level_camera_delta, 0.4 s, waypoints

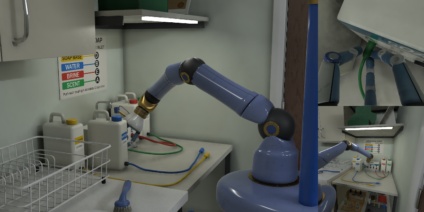R -173 444 1590, -58 79 -21, 40 49 77, 15, tips 0 -28 148, 9 4 146, -9 3 147. Camera 1389, 0 17 98, 100 1 0

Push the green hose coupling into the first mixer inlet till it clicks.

R506488504500500500499t500499500i499497499m500498500
